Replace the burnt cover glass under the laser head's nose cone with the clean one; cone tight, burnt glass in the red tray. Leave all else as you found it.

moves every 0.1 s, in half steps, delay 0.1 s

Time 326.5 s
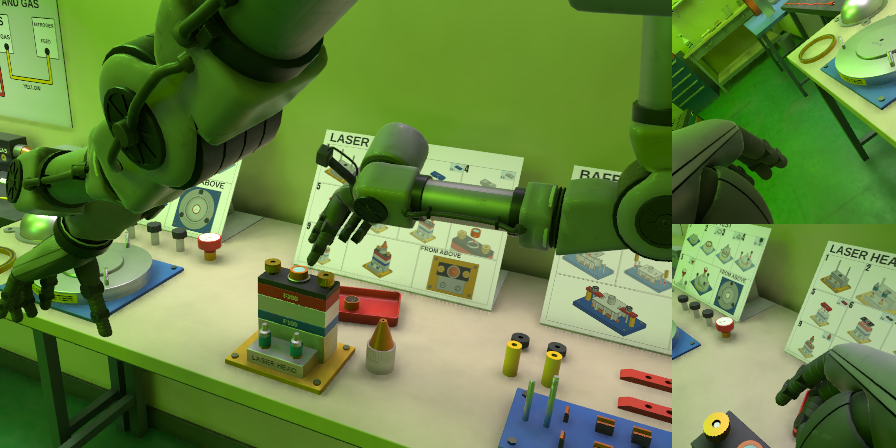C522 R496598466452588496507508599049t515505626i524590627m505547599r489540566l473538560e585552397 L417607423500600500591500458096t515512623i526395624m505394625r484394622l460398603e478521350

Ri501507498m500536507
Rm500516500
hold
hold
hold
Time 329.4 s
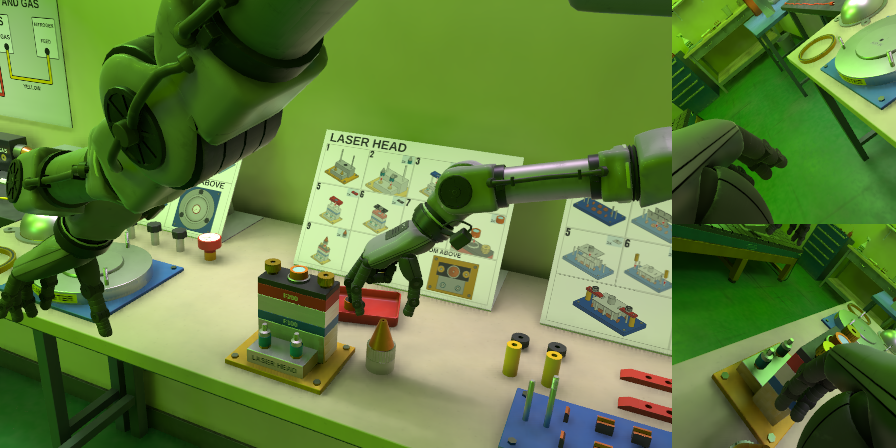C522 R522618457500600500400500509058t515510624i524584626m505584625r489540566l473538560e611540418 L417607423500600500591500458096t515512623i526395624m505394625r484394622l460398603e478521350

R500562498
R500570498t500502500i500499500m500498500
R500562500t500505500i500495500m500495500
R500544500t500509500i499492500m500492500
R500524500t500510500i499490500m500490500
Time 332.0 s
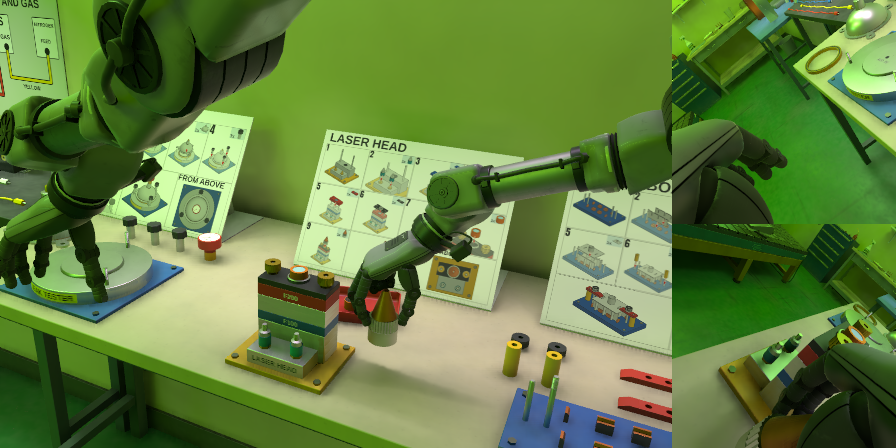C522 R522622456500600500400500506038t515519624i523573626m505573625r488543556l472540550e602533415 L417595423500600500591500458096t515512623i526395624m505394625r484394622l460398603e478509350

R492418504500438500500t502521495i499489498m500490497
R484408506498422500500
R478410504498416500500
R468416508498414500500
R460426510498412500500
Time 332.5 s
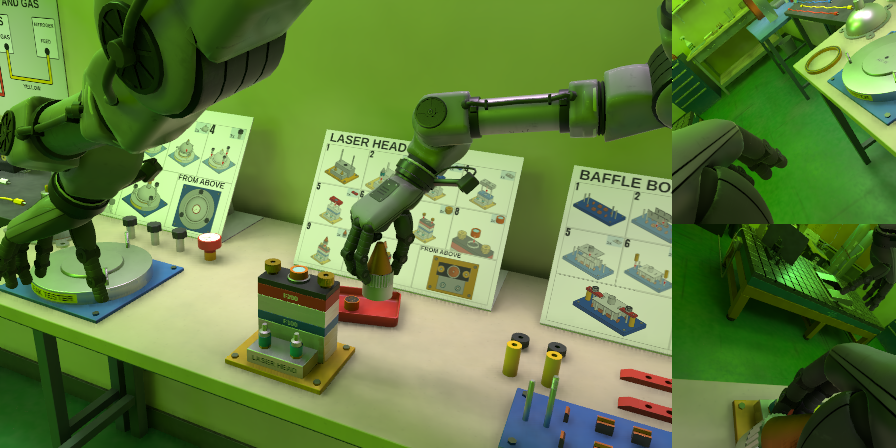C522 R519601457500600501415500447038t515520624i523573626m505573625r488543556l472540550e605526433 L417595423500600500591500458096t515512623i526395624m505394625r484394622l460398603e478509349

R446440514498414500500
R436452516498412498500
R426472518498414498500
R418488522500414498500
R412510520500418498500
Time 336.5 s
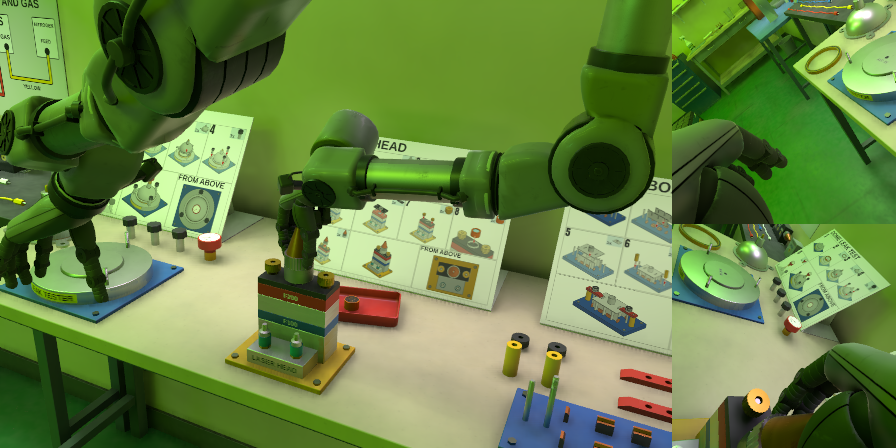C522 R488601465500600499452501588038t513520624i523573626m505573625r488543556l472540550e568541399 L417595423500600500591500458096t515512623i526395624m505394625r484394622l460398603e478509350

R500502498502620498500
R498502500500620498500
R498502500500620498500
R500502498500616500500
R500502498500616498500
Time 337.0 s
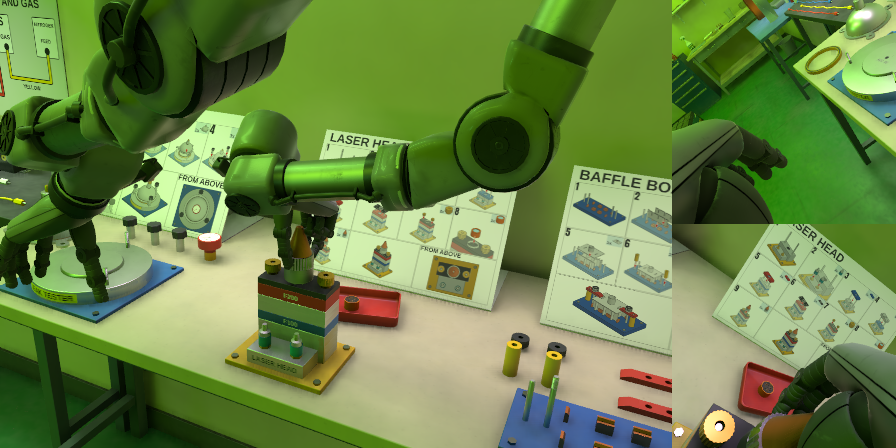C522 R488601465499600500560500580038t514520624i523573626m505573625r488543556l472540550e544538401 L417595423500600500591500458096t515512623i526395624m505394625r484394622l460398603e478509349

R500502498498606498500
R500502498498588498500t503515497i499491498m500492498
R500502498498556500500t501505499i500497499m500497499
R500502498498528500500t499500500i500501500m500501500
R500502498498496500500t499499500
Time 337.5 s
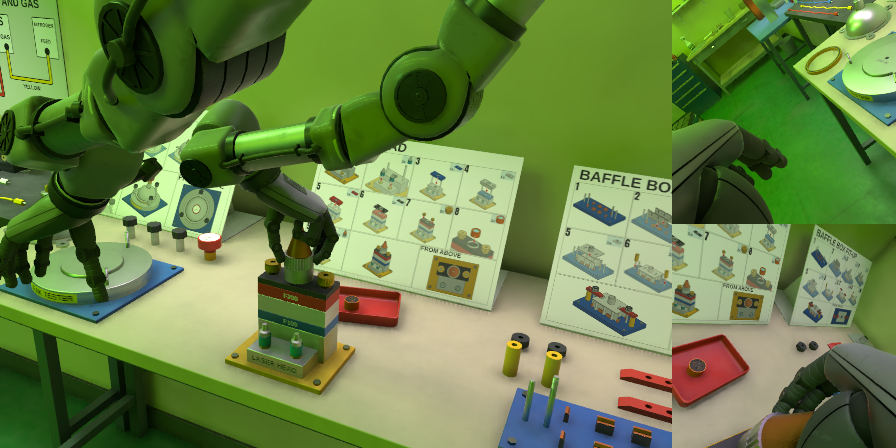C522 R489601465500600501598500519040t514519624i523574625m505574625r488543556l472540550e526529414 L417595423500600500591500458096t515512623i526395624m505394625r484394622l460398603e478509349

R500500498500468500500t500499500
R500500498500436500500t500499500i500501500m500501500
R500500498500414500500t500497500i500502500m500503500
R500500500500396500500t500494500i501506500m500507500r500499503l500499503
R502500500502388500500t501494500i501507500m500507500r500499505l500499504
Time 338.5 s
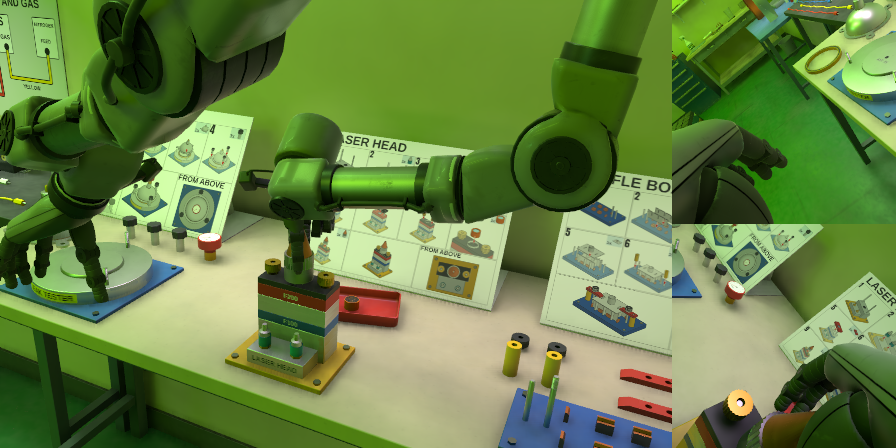C522 R489601465501600499496501600056t515512624i524583626m505583625r489541564l473538557e558541397 L417595423500600500591500458096t515512623i526395624m505394625r484394622l460398603e478509350

R502498502500382502500
R500498502500382502500
R500500500500384502500
R498498502498384502500
R500498502498382502500
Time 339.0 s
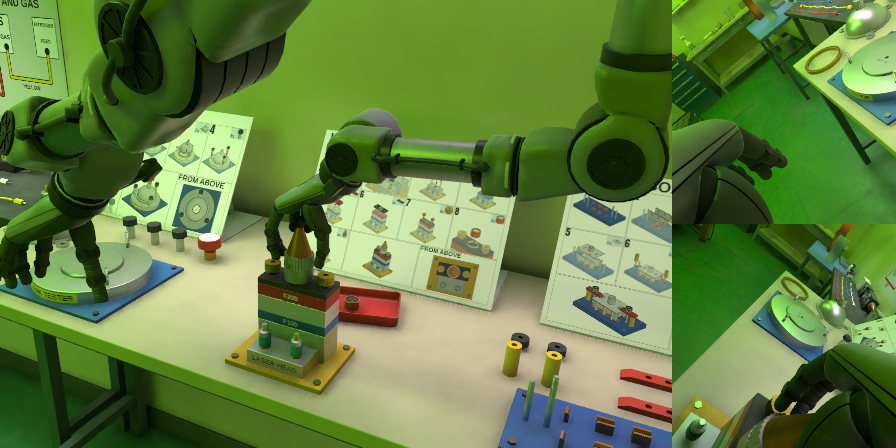C522 R489601465501600501412501548056t515511624i524583626m505583625r489540566l473538560e575541408 L417595423500600500591500458096t515512623i526395624m505394625r484394622l460398603e478509349

R500498502496384502500
R500498500496382502500
R498496502496380500500
R498496502496382500500
R498498500496384500500
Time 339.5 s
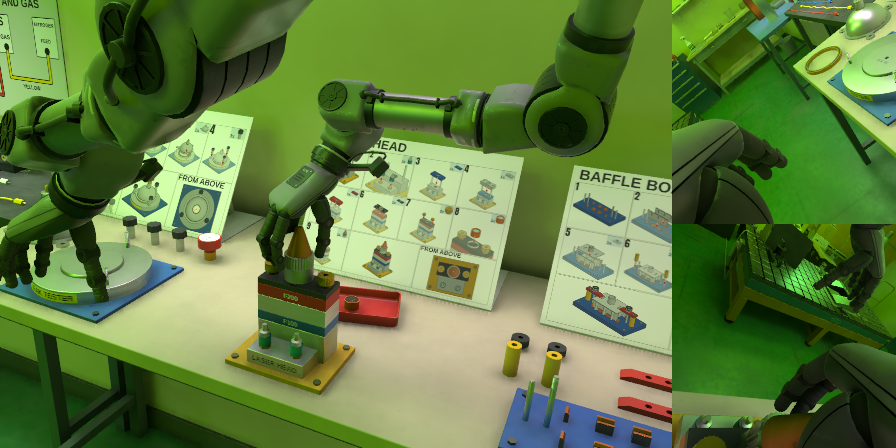C522 R489601465501600502421501438056t515511624i524583626m505583625r489540566l473538560e570535432 L417595423500600500591500458096t515512623i526395624m505394625r484394622l460398603e478509349

R500498500498384500500
R500498500498382498500
R498496498498382498500
R498496498498396496500
R500498498500412496500t500502500i500499499m500498500
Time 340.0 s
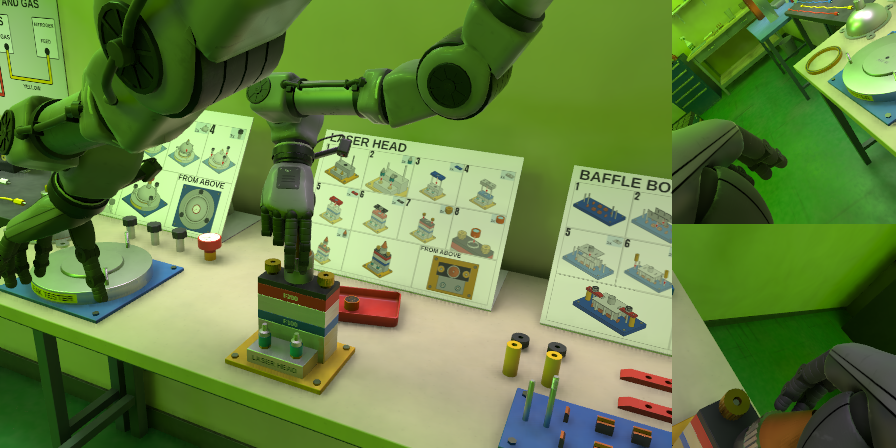C522 R488601465498600501502501400056t515511624i524583626m505583625r489540566l473538560e539527437 L417595423500600500591500458096t515512623i526395624m505394625r484394622l460398603e478509349

R502498498500444496500t500506500i500496499m500495500
R502498498500470498500t500509500i499493500m500492500
R502498500t500510500i499490500m500490500
Rt500499500i500495500m500495500
Rt500499500i500499500m500499500
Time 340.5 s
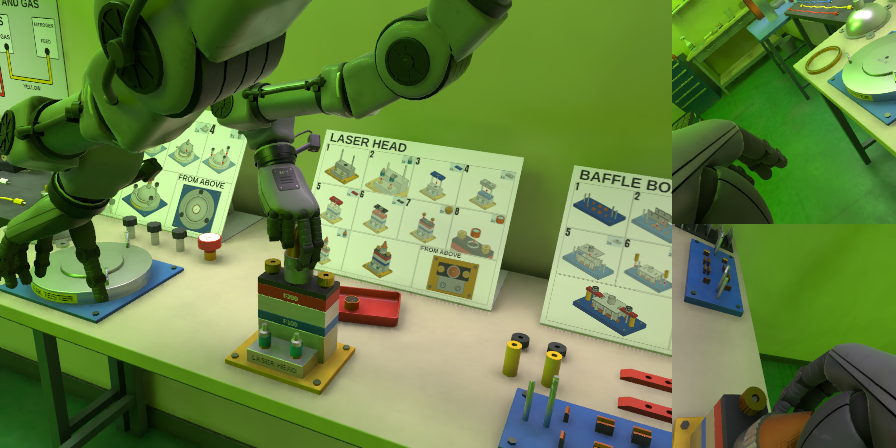C522 R489601465499600500546500411041t515518624i523575625m505574626r489540566l473538560e526521435 L417595423500600500591500458096t515512623i526395624m505394625r484394622l460398603e478509349

Rt501513498i500494499m500495498r500500499l500500499
R500500500500502500500t502527494i499488498m500488496r500500497l500500497
R500500500500516500500t503535489i499482496m500484494
R500500500500534500500r500500497l500500497
R500500500500562500500i499482495m500484494r500500497
R500500500500586500500t504531491i499483496m500485495l500500498
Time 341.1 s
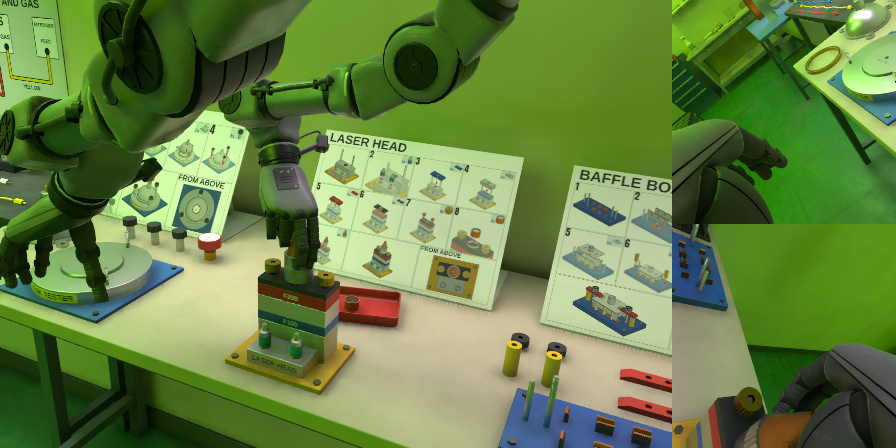C522 R489601465500600500535500406037t514520624i523573625m505572625r489540563l473538556e528522436 L417595423500600500591500458096t515512623i526395624m505394625r484394622l460398603e478509350

R500500500500604500500t504528492i499485496m500486496r500500497l500500498
R500500500500614500500t503524494i499487498m500488497l500501498
R500500500500616502500t503521495i499489498m500490497r500501497l500501498
R500500500500618502500t503519496i499490498m500491498l500501498
R500500498500620502500t503516497i499491498m500492498l500501498
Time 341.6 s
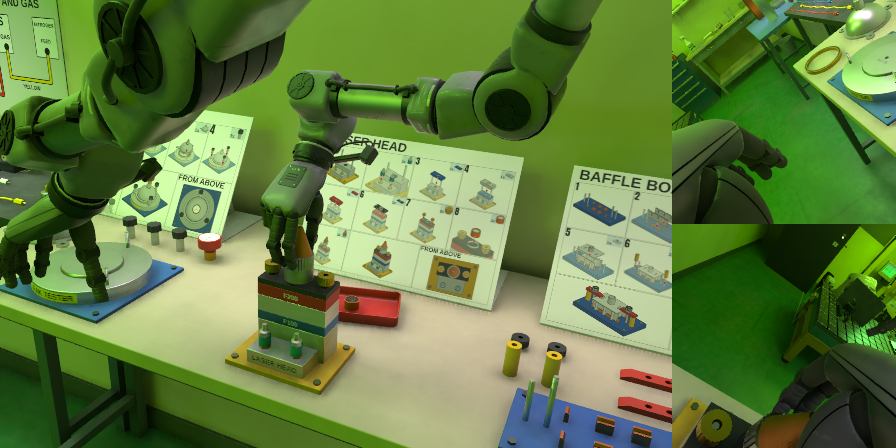C522 R489601465501600501449501414038t514520624i523573625m505572625r489540558l473538553e556532437 L417595423500600500591500458096t515512623i526395624m505394625r484394622l460398603e478509349

R500500498500618502500t503515497i499492498m500493498r500501499
R502502498500618502500l500501499
R502502498502616502500t503518497m500493498r500501499
R500500498502618502500t503520495i499490498m500491497r500501499
R500500498502618502500t503523495i499488498m500490497
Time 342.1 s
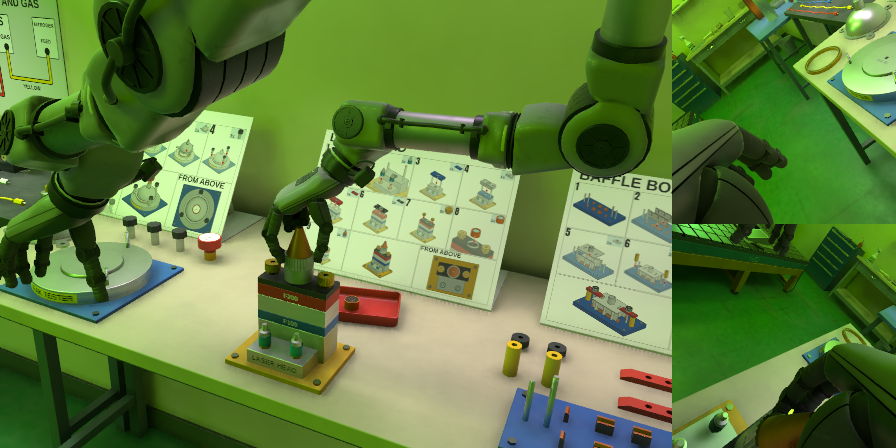C522 R489601465501600499401501512038t514519624i523573625m505572625r488542556l472540551e577538422 L417595423500600500591500458096t515512623i526395624m505394625r484394622l460398603e478509349

R500502498502618500500t504523495m500489497
R498502496502618498500
R498500496502620498500t504522495
R498502496502618498500
R498502496502618498500t504520495i499489497m500490497
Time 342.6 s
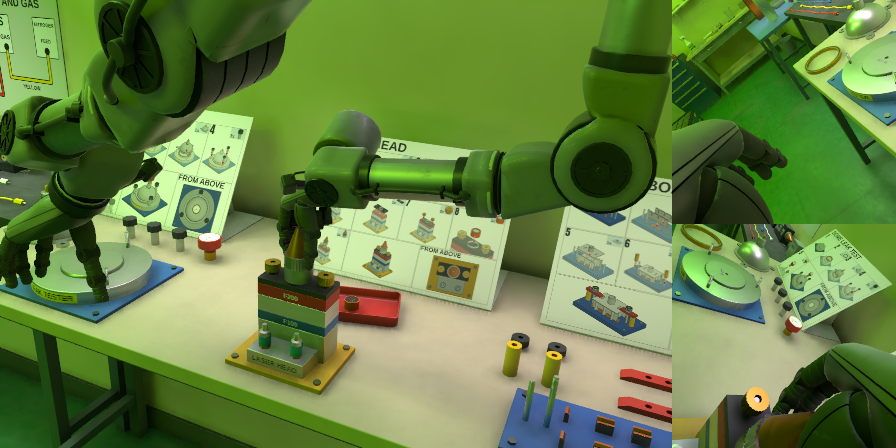C522 R489601465499600498461501592038t514520624i523573625m505572625r488543556l472540551e568541400 L417595423500600500591500458096t515512623i526395624m505394625r484394622l460398603e478509350

R496500498502618496500
R496502498500618496500
R496500498500618498500t503522495i499488498
R496500498500620498500t504524494i499487498m500489497
R496500498500614496500t504526493m500488496
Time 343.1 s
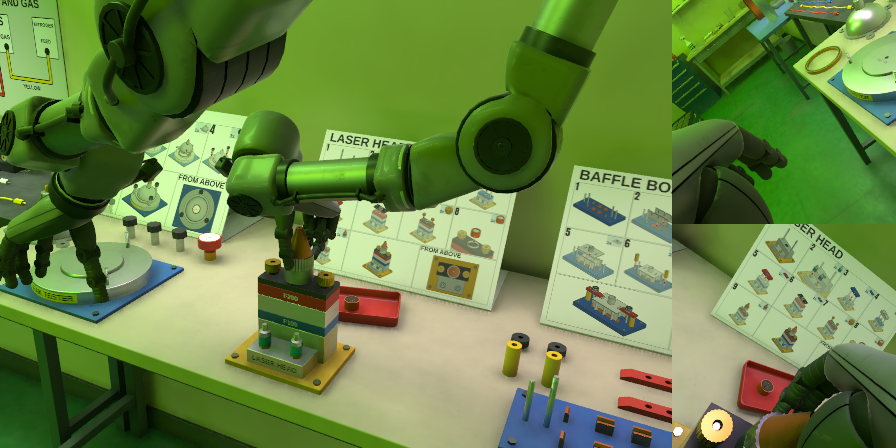C522 R489601465498600500561501579038t514520624i523573625m505572625r488543556l472540551e545538401 L417595423500600500591500458096t515512623i526395624m505394625r484394622l460398603e478509349

R496500498498602496500t504525494
R496500500498586498500t503519496i499490498m500491498
R498500500498556498500t501506499i500496499m500497499
R498500500498524500500t500499500i500500499m500499500
R498500500498492500500i500501500m500500499
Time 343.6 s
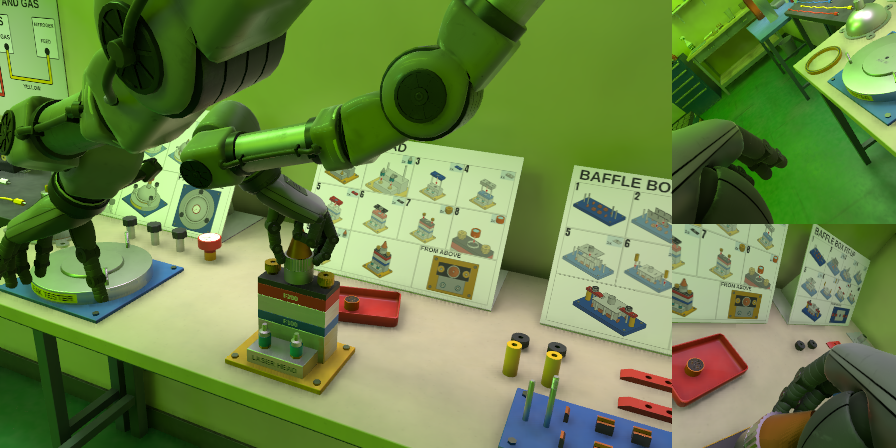C522 R489601465500600501598500520039t514520624i523574625m505573625r488543556l472540551e526529414 L417595423500600500591500458096t515512623i526395624m505394625r484394622l460398603e478509349

R498500500500468500500t500499500m500500499
R498500500500438500500t500499500m500501500
R500500500500412500500t500497500i500502500m500502500
R500500498500396500500t500494500i501506500m500506500r500499503l500499502
R500500498502388500500t501494500i501508500m500509500r500499505l501498505
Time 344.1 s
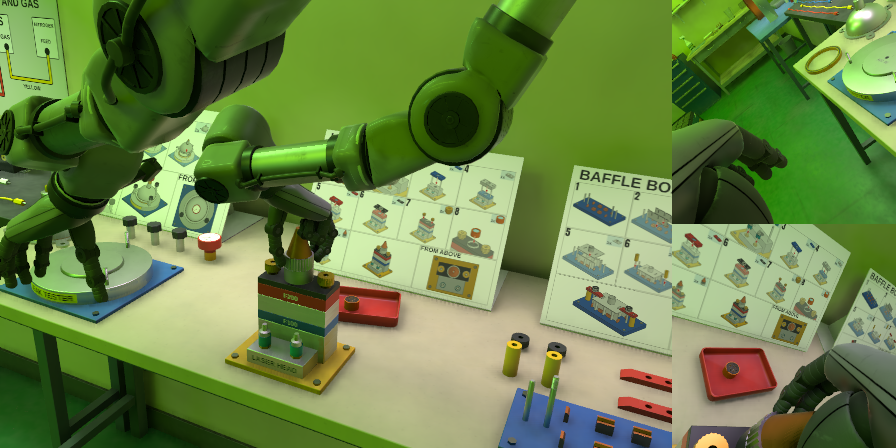C522 R488601465500600499578501562045t514516624i523577625m505576625r488543556l472540551e533533408 L417595423500600500591500458096t515512623i526395624m505394625r484394622l460398603e478509350

R500502500502384502500i500504500m500505500r500499505l501498505
R502502500502382502500r500499506l500499505
R504500500502380502500r500499505l500500504
R502498500502382502500r500499504
R502498502500382502500
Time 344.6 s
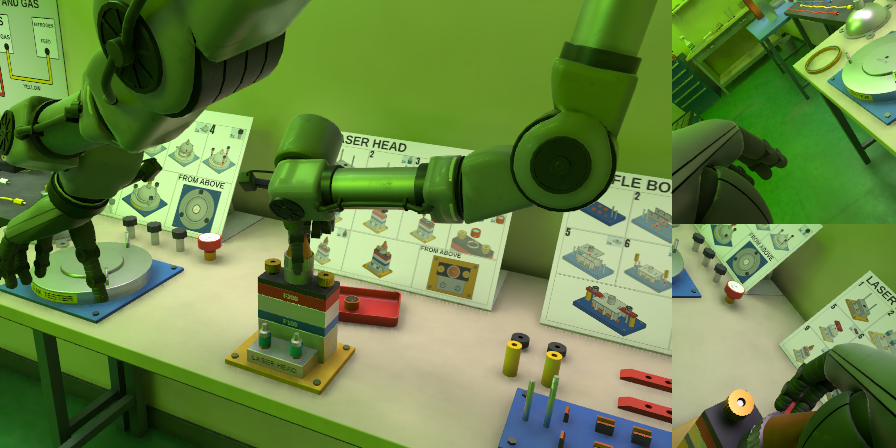C522 R488602465500600499497501600056t515511624i524583625m505583625r489541564l473538558e558541397 L417595423500600500591500458096t515512623i526395624m505394625r484394622l460398603e478509350

R500500502500382502500
R500500502500382502500
R500500500500380502500
R500498502500382502500
R500498500498384502500
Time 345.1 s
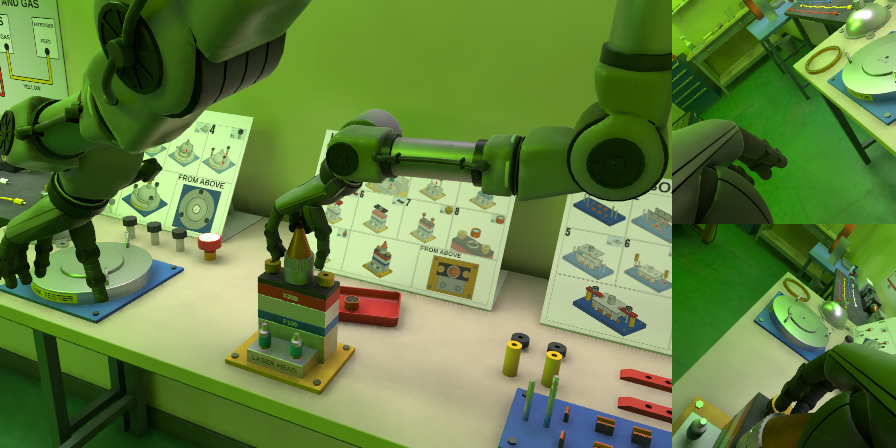C522 R489602465501600501407501537056t515511624i524583625m505583625r489540566l473538559e576540409 L417595423500600500591500458096t515512623i526395624m505394625r484394622l460398603e478509349

R500498500498384502500
R498498502498382500500
R498498502496382500500
R498496502496382500500
R500496500496382500500
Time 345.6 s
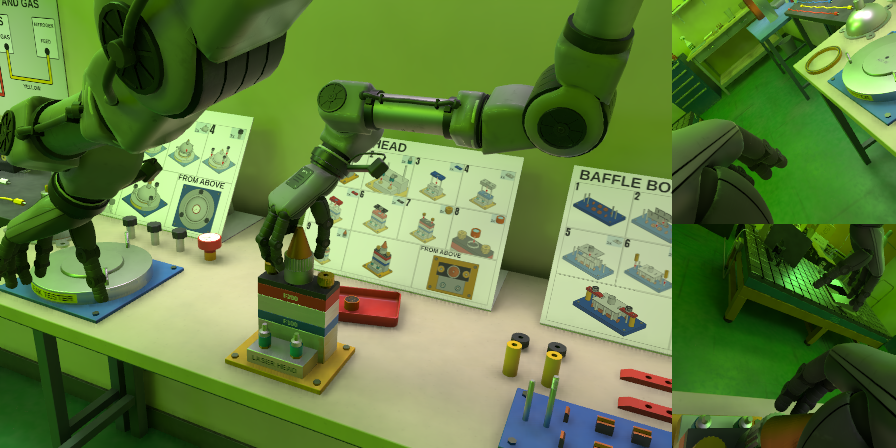C522 R489602465501600502415501448056t515511624i524583625m505583625r489540566l473538559e570535432 L417595423500600500591500458096t515512623i526395624m505394625r484394622l460398603e478509349

R500498500498382498500
R498498500498380498500
R498498498498386498500
R500496498498396498500
R500496496500414496500t500502500i500498500m500498500
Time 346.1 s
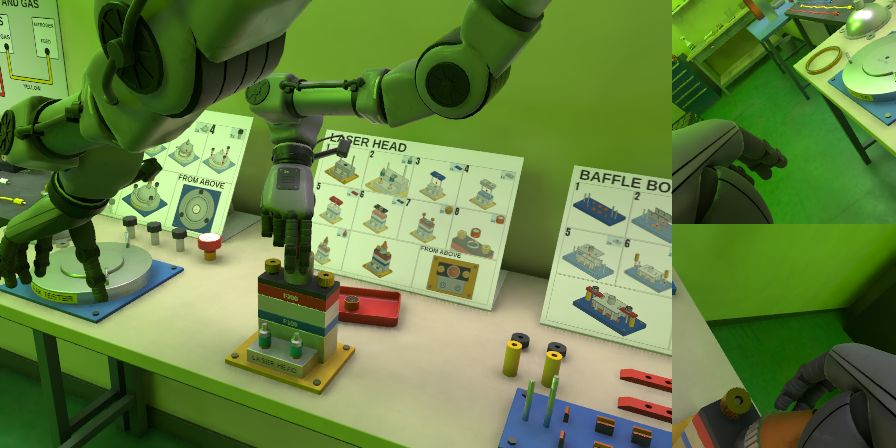C522 R488602465498600500512501401056t515511624i524582625m505583625r489540566l473538559e538526437 L417595423500600500591500458096t515512623i526395624m505394625r484394622l460398603e478509350

R500498498500442496500t500506500i500495500m500495500
R500498498500472496500t500509500i499492500m500492500
R502498500500490498500t500510500m500490500
Rt500504500i500495500m500495500
Rt500499500i500499500m500499500
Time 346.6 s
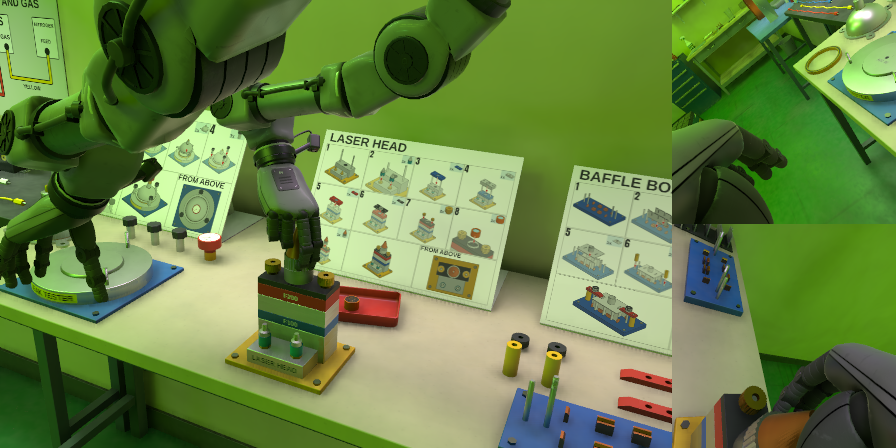C522 R488601465499600500546500411041t515519624i523575626m505574625r489540566l473538559e525521435 L417595423500600500591500458096t515512623i526395624m505394625r484394622l460398603e478509349

Rt501512498i499493499m500495499r500500499l500500499
R500500500500502498500t502526493i499487497m500489496r500500497l500500497
R500500500500516500500t503536488i499483495m500485494
R500500500500534500500t504533489i499484496m500486495r500500497l500500498
R502500500500564500500t504533490i499483496m500485495r500500497l500500498
R500500500500588500500t504531491m500486496l500500498
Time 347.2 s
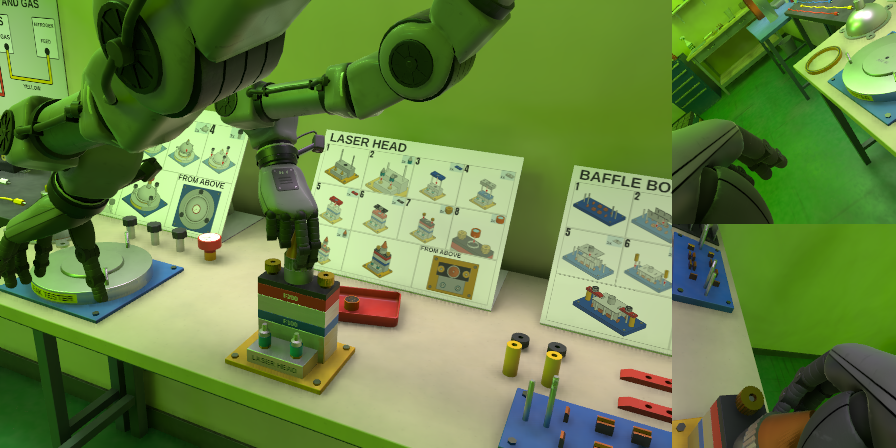C522 R488601465500600500535500406037t514520624i523573625m505572625r489540563l473538556e528522436 L417595423500600500591500458096t515512623i526395624m505394625r484394622l460398603e478509350

R502500500500606500500t504528492i499485497m500487496r500500497l500500498
R502500500500612502500t504525494i499487498m500489497l500501498
R502502500498616502500t504521495i499489498m500491498r500501497l500501498
R502502498498616502500t503519496i499490498m500492498l500501498
R502502498500618502500t503517496i499491498m500494498r500501498l500501498
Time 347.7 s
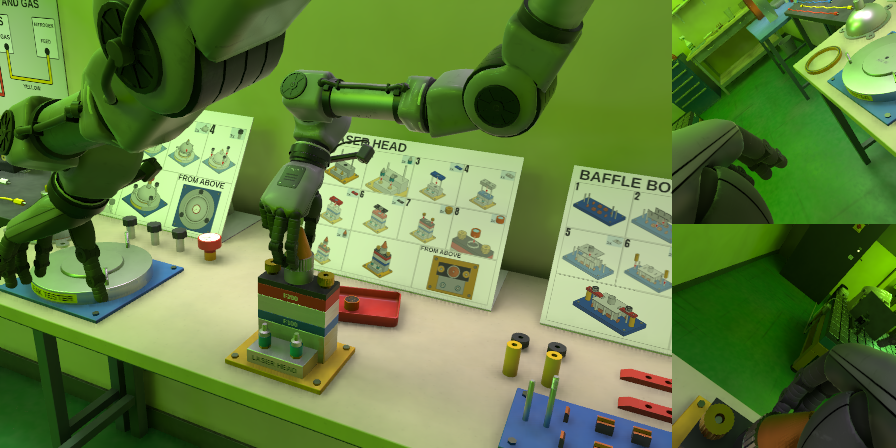C522 R488601465501600501448501415038t514520624i523573626m505572625r488540558l473539553e556532437 L417595423500600500591500458096t515512623i526395624m505394625r484394622l460398603e478509349

R502502496500618502500t502516497i499492498r500501499
R502502496500618502500r500501499l500501499
R500502496500618502500t504521495i499490498m500492498r500501499
R500502496502618502500t504524494i499488498m500490497
R500502496502616500500t505526494m500489497r500501500
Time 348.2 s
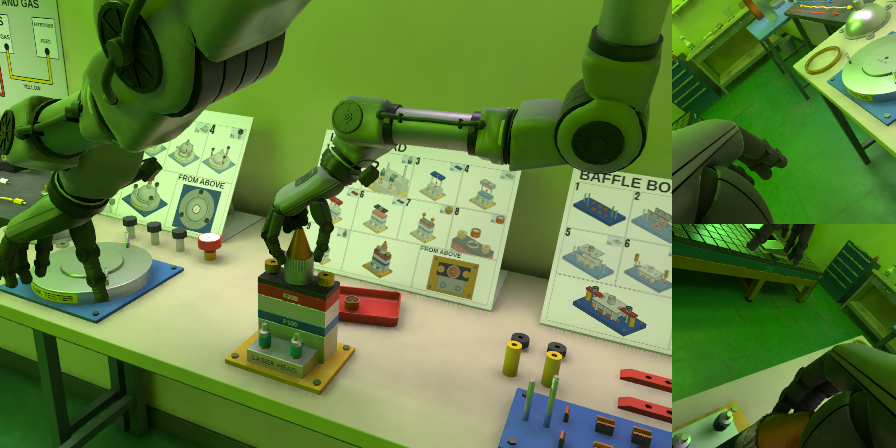C522 R489601465501600499400501503038t514519624i523573625m505572625r488542556l472540551e577538421 L417595423500600500591500458096t515512623i526395624m505394625r484394622l460398603e478509349

R498502496502618500500i499487498
R498502496502618500500i499487497
R496502496502618500500t504524494m500490497
R496502496502620500500t504522494i499488497
R496502496502618498500t504521495i499489498m500491498
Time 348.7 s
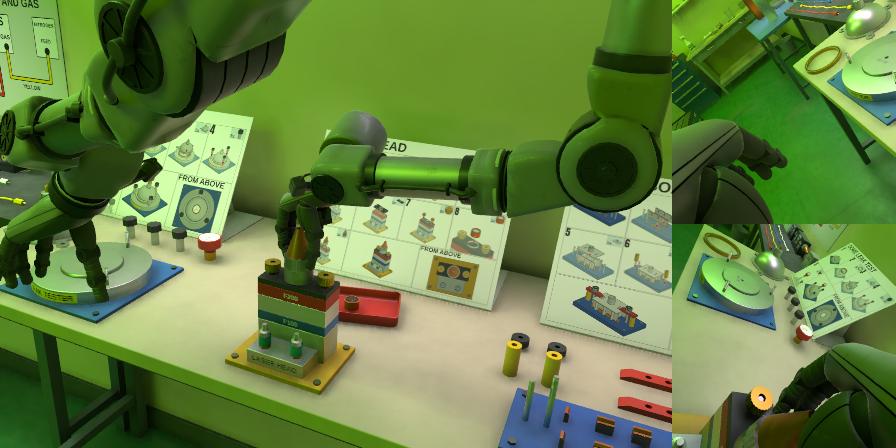C522 R489601465500600499443501582037t514520624i523573625m505572625r488543556l472540551e568541400 L417595423500600500591500458096t515512623i526395624m505394625r484394622l460398603e478509350

R496502498502618498500
R496502498500616498500
R496500498500616498500
R494500500500618498500
R496502500500616498500
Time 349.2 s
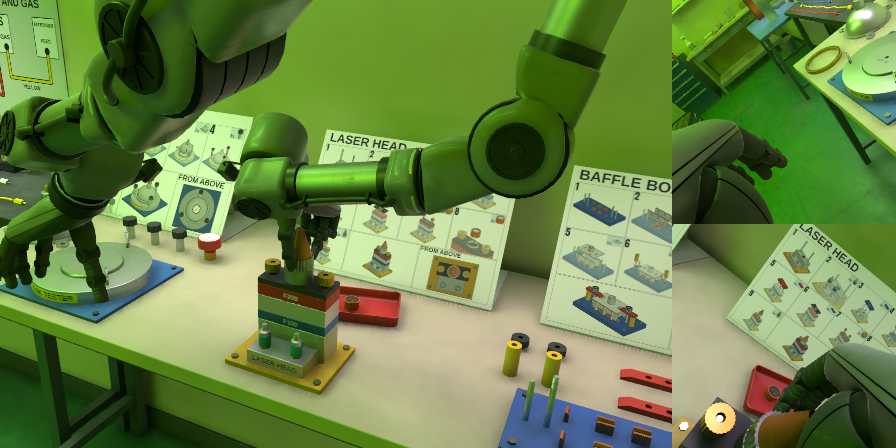C522 R489602465499600500542501591038t514520624i523573625m505572625r488543556l472540551e545538401 L417595423500600500591500458096t515512623i526395624m505394625r484394622l460398603e478509349

R496500500500606498500
R496500500498588498500t503516497i499491498m500493498
R498500502498558498500t501505499i500497499m500497499
R498500502498526500500t499500500i500501500m500501500
R498500502500494500500t500499500
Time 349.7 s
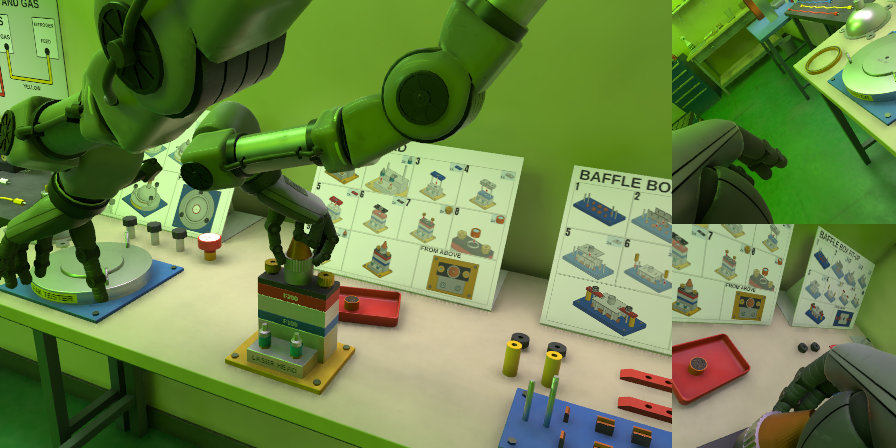C522 R489602465500600500597500523038t514520624i523574625m505573625r488543556l472540551e526529414 L417595423500600500591500458096t515512623i526395624m505394625r484394622l460398603e478509349

R498500502500468500500
R500500500500436500500t501499500i500501500m500501500
R500502500500412500500t500497500i500503500m500502500
R500502498500394500500t500494500i501506500m500507500r500499503l500499502
R500500500502388502500t500493500m500508500r500498506l500499504
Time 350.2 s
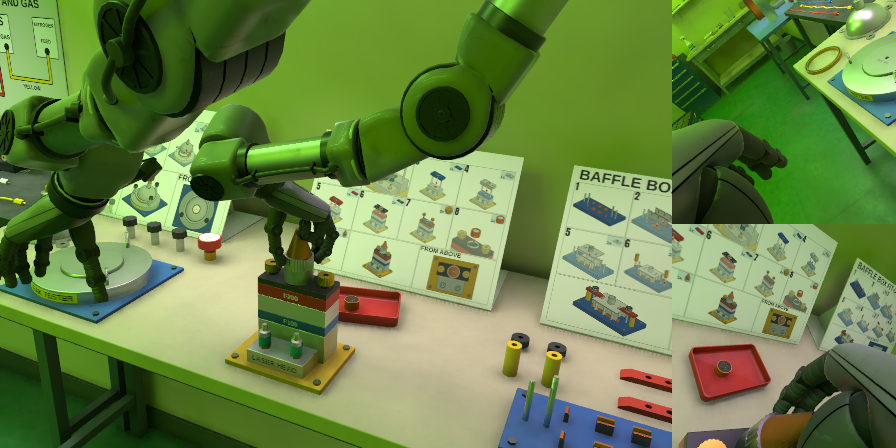C522 R489602465500600499584500555044t514517624i523577626m505576625r488543556l472540551e533533408 L417595423500600500591500458096t515512623i526395624m505394625r484394622l460398603e478509350

R502500498502386502500t501496500m500505500r500497507l500499504
R502500498502382502500r500498506l500499505
R500500500502380500500l500499504
R500500502500382502500r500500502l500499504
R500500502500382502500
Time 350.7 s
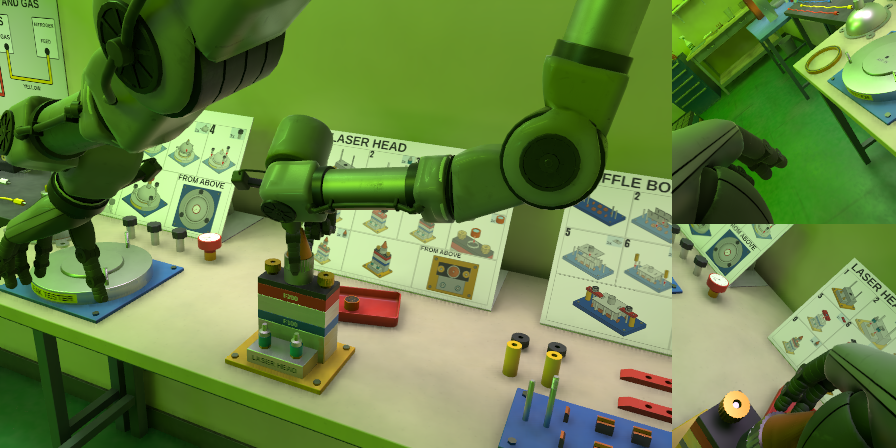C522 R489602465500600499508501600056t515512624i524582626m505583625r489540564l473538557e557541397 L417595423500600500591500458096t515512623i526395624m505394625r484394622l460398603e478509349

R502498502500382502500r500500501
R502498500500382502500
R500498502500382504500
R498498502498382504500
R498498500498382502500
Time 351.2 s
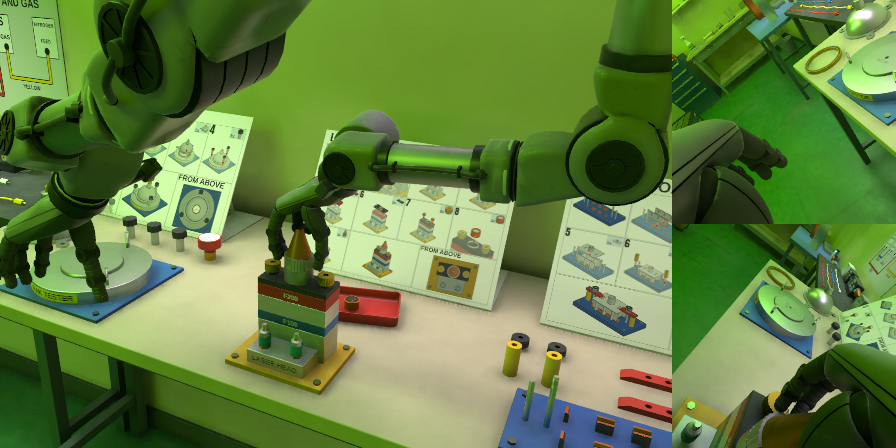C522 R489602465501600501412501548056t515511624i524582626m505583625r489540566l473538560e575541408 L417595423500600500591500458096t515512623i526395624m505394625r484394622l460398603e478509349

R498498500498382500500
R500498500496384500500
R500496502496380500500
R498496502496380500500
R498498500496380500500
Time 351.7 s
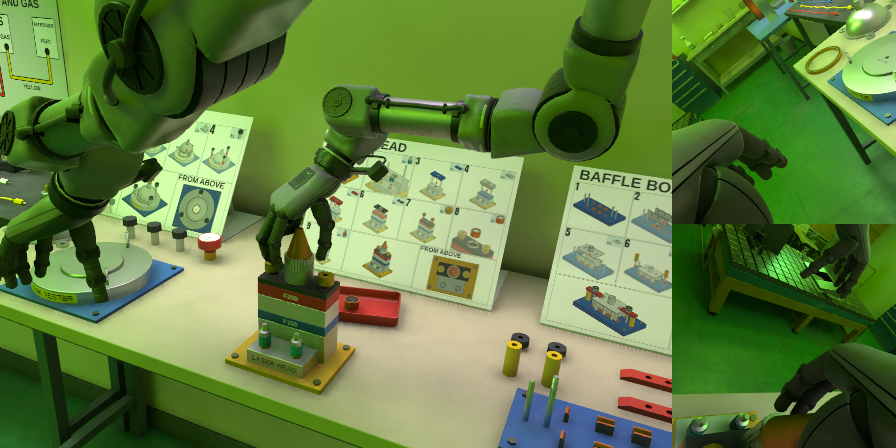C522 R489602465501600502415502448056t515511624i524582626m505583625r489540566l473538560e570535432 L417595423500600500591500458096t515512623i526395624m505394625r484394622l460398603e478509349

R498498500496380500500
R498498498498384498500
R498496498498384498500
R498496498498396498500
R500496498500412496500t500502500i500498500m500498500
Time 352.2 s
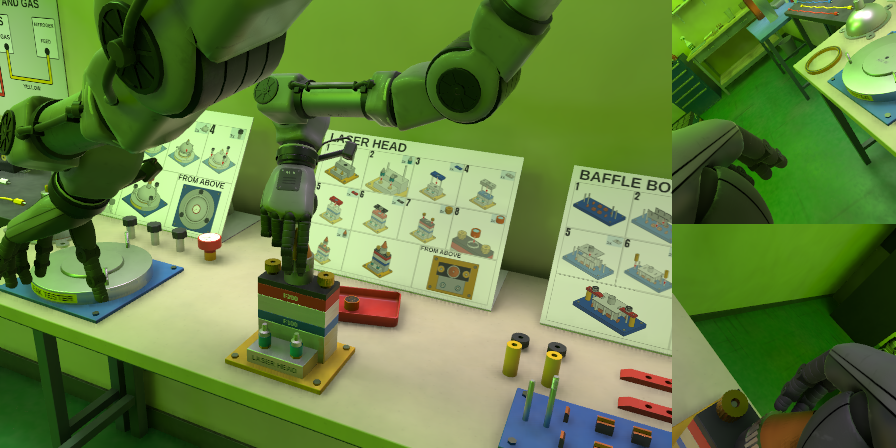C522 R489602465499600501493501400056t515511624i524582626m505583625r489540566l473538560e538526437 L417595423500600500591500458096t515512623i526395624m505394625r484394622l460398603e478509349

R500498498500440496500t500506500i500495500m500495500
R500498498500470496500t500509500i499492500m500492500
Rt500510500i500495500m500493500
Rt500504500i499495500m500495500
Rt500499500i500498500m500499500
